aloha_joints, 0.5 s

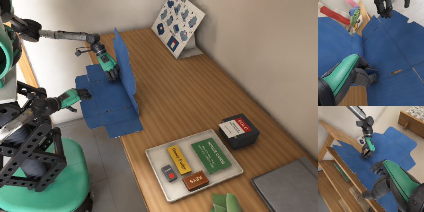R joints -32 40 -35 131 -56 -24 68, 281 -55 793, 47 24 -85, 75 40 52, 70, tips 15 4 125, 21 90 126, 4 89 125, -12 90 122, -27 91 108. L joints 25 33 -37 98 60 -60 -55, 466 90 778, 22 2 -97, -16 99 -2, 0, tips 18 -38 123, 19 -50 125, 4 -49 124, -12 -48 121, -27 -48 109. Torso joints 279. Base. Camera 253 -933 1573, 32 65 -69, 91 -40 5
[0.437, 0.584, -0.647, 1.710, 1.049, -1.045, -0.966, 0.00, 0.018, -0.038, 0.123, 0.019, -0.050, 0.125, 0.004, -0.049, 0.124, -0.012, -0.048, 0.121, -0.027, -0.048, 0.109, -0.551, 0.700, -0.606, 2.282, -0.984, -0.416, 1.181, 0.73, 0.015, 0.004, 0.125, 0.021, 0.090, 0.126, 0.004, 0.089, 0.125, -0.012, 0.090, 0.122, -0.027, 0.091, 0.108, 0.279, 0.000, 0.000, 0.000]

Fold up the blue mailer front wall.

[0.434, 0.572, -0.661, 1.664, 1.047, -1.034, -0.992, 0.00, 0.018, -0.059, 0.115, 0.020, -0.040, 0.121, 0.004, -0.046, 0.122, -0.012, -0.048, 0.120, -0.027, -0.048, 0.109, -0.542, 0.577, -0.511, 2.172, -1.167, -0.230, 1.317, 0.73, 0.015, 0.004, 0.125, 0.021, 0.090, 0.126, 0.004, 0.090, 0.125, -0.013, 0.091, 0.122, -0.027, 0.091, 0.109, 0.277, 0.000, 0.000, 0.000]
